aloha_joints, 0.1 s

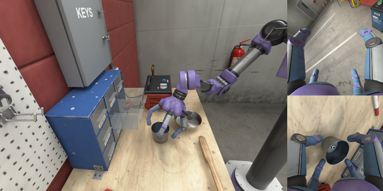R joints 28 22 91 49 -109 93, 724 -438 59, 48 -12 -87, 41 -84 35, 112, tips 0 -66 179, 66 0 179, 0 66 179, -66 0 179. L joints 47 96 109 -164 121 -85, 467 696 609, 60 62 -50, 72 -69 1, 195, tips 0 110 179, 110 0 179, 0 -110 179, -110 0 179. Camera 1097 -87 574, -53 -67 -52, -76 65 -7
[0.824, 1.667, 1.907, -2.862, 2.117, -1.489, 1.00, 0.000, 0.110, 0.179, 0.110, 0.000, 0.179, 0.000, -0.110, 0.179, -0.110, 0.000, 0.179, 0.486, 0.376, 1.589, 0.862, -1.903, 1.631, 0.57, 0.000, -0.066, 0.179, 0.066, 0.000, 0.179, 0.000, 0.066, 0.179, -0.066, 0.000, 0.179]

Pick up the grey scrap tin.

[0.824, 1.667, 1.906, -2.861, 2.117, -1.489, 1.00, 0.000, 0.110, 0.179, 0.110, 0.000, 0.179, 0.000, -0.110, 0.179, -0.110, 0.000, 0.179, 0.485, 0.365, 1.560, 0.830, -1.864, 1.602, 0.58, 0.000, -0.066, 0.179, 0.066, 0.000, 0.179, 0.000, 0.066, 0.179, -0.066, 0.000, 0.179]
